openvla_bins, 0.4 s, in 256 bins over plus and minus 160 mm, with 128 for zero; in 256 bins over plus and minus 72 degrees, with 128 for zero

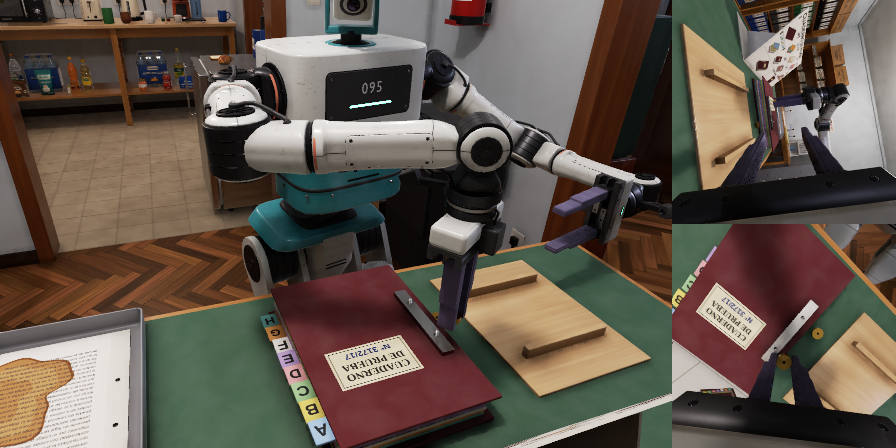R 168 130 695, -2 88 48, 60 -37 71, 26. L 391 9 844, -85 28 -45, -3 -87 -50, 64. Base. Camera 536, 2 -88 -48

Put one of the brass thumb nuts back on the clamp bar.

112 136 125 128 128 128 33 128 128 128 128 128 128 127 128 128 128
